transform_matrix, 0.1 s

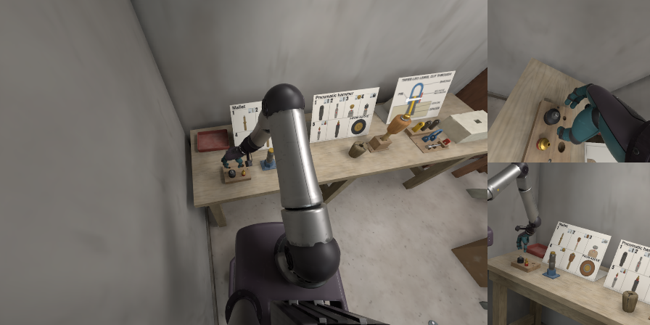R 513 214 123, 0 -1 -100, 8 100 -1, 47, tips 15 15 124, 23 78 125, 6 78 125, -10 40 66, -21 39 59. Camera 13 156 946, 53 0 -85, 1 -100 0
matrix: -0.997 0.077 -0.002 0.513 0.077 0.997 -0.005 0.214 0.001 -0.005 -1.000 0.123; gripper: 0.047; thumb: 0.015 0.015 0.124; index: 0.023 0.078 0.125; middle: 0.006 0.078 0.125; ring: -0.010 0.040 0.066; little: -0.021 0.039 0.059

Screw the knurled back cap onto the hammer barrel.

matrix: -0.998 0.067 -0.001 0.508 0.067 0.998 -0.004 0.225 0.001 -0.004 -1.000 0.111; gripper: 0.049; thumb: 0.015 0.015 0.125; index: 0.023 0.080 0.125; middle: 0.006 0.079 0.125; ring: -0.009 0.040 0.066
